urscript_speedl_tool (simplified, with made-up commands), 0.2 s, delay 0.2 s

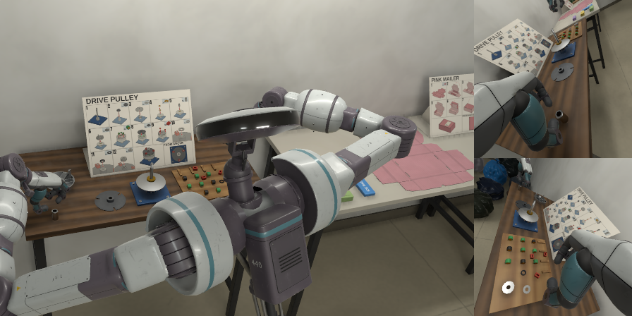R 152 1171 1686, 0 100 1, -99 0 13, 21, tips 24 30 133, 25 87 135, 8 54 93. L -459 1274 1358, 3 100 4, -59 5 -80, 17, tips 24 -32 134, 26 -84 135, 8 -54 93. Camera 1326, 8 59 81, 99 -13 0

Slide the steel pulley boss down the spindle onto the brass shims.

right: speedl(in_tool([0.000, 0.000, 0.000, 0.00, 0.00, 0.00]), a=5)
right: rq_move(210)
right: set_thumb([0.000, 0.000, 0.000])
right: set_index([0.000, 0.000, 0.000])
right: set_middle([0.000, 0.000, 0.000])
left: speedl(in_tool([0.020, -0.006, 0.066, 0.00, 0.00, -0.02]), a=5)
left: rq_move(219)
left: set_thumb([0.000, 0.000, 0.000])
left: set_index([0.000, 0.000, 0.000])
left: set_middle([0.000, 0.000, 0.000])
